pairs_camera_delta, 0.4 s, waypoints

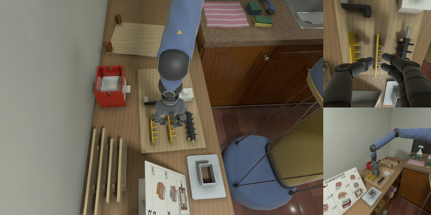R 36 62 840, 3 50 87, 100 -10 2, 21, tips 0 -21 177, 15 22 178, -15 21 178. Base. Camera 843, 2 -51 -86

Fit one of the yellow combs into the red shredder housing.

position x=+0 y=+10 z=+19 grip=-14 thumb thumb_x=+0 thumb_y=+8 thumb_z=+0 index index_x=+0 index_y=-6 index_z=+0 middle middle_x=+0 middle_y=-6 middle_z=+0 | base forward=+0 left=+0 turn_left=+0.0
